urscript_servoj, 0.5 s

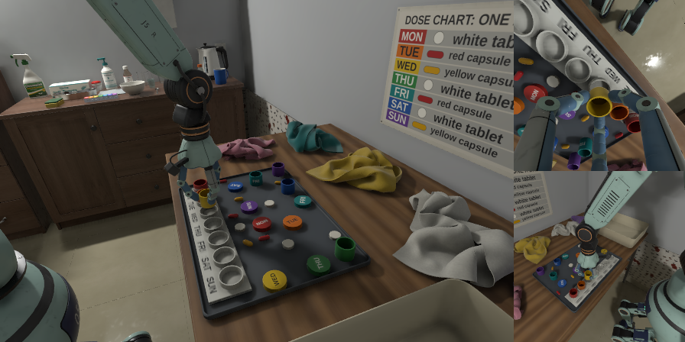R joints -6 14 124 -2 31 -83, 362 42 851, 0 1 -100, 0 100 1, 33, tips 0 -24 146, 21 12 147, -22 13 146. Torso joints 209. Camera 157 -511 1220, 47 74 -48, 83 -56 -6
servoj([-0.1066, 0.2481, 2.1722, -0.0268, 0.5416, -1.4427])
rq_move(196)
set_thumb([0.000, -0.024, 0.146])
set_index([0.021, 0.012, 0.147])
set_middle([-0.022, 0.013, 0.146])
set_torso([0.209])

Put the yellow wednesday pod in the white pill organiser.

servoj([-0.1080, 0.2668, 2.1744, -0.0324, 0.5284, -1.4361])
rq_move(223)
set_thumb([0.000, -0.018, 0.143])
set_index([0.013, 0.006, 0.143])
set_middle([-0.015, 0.008, 0.143])
